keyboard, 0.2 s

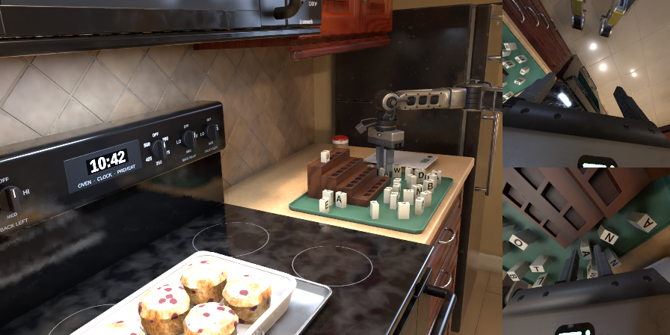R 399 420 1306, 0 100 0, -43 0 90, 29. L 547 193 785, 0 100 0, 25 0 -97, 110. Camera 470, -2 29 96, 100 6 0

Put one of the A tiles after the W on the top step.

R> f8
